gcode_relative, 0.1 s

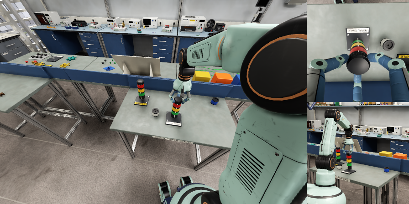R 444 -33 1056, 0 0 -100, 78 62 0, 44, tips 0 -30 147, 28 15 147, -25 14 147. Base. Camera 51 195 1501, 66 -13 -74, -19 -98 0

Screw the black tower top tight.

G91 G1 X-0.1 Y0.3 Z-0.4 A0.0 B0.0 C-12.8 S29.1
